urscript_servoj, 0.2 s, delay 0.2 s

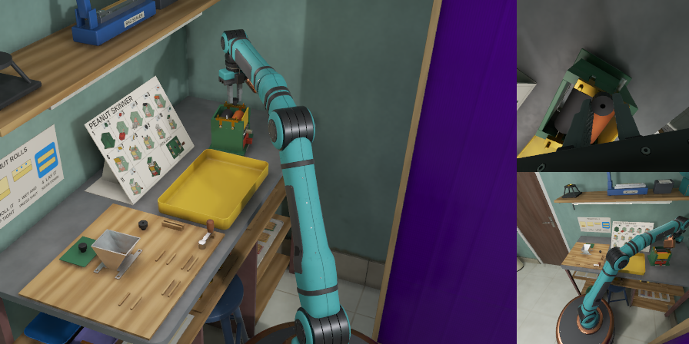R joints -22 27 60 0 92 168, 858 326 170, 0 -1 -100, 57 -82 1, 26. Base. Camera -1182 163 1146, 84 3 -54, 5 -100 2
servoj([-0.3899, 0.4738, 1.0506, -0.0069, 1.6130, 2.9257])
rq_move(194)
set_base([0.000, 0.000, 0.0000])

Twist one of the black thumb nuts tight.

servoj([-0.3879, 0.4755, 1.0473, 0.0015, 1.6162, 2.4236])
rq_move(160)
